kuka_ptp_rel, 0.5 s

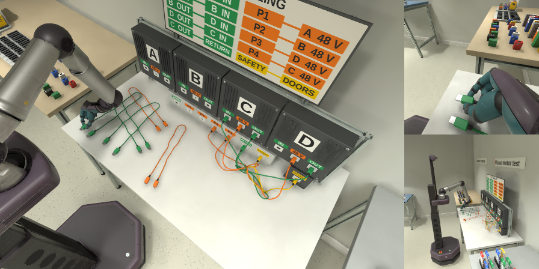R joints -16 76 -4 87 -118 -60 67, 372 223 832, -57 3 -82, 6 100 0, 5, tips 15 33 124, 16 60 125, 7 45 63, -10 41 56, -22 41 51. Torso joints 825. Base. Camera 145 -603 1760, 47 32 -83, 60 -80 3

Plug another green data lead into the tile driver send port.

PTP_REL {A1 8.07, A2 -4.83, A3 1.09, A4 7.84, A5 10.28, A6 4.88, A7 -0.68}
GRIP(0.0)
SET_ring({ring_x 0.5, ring_y 2.3, ring_z -1.3})
SET_torso({t1 -0.8})
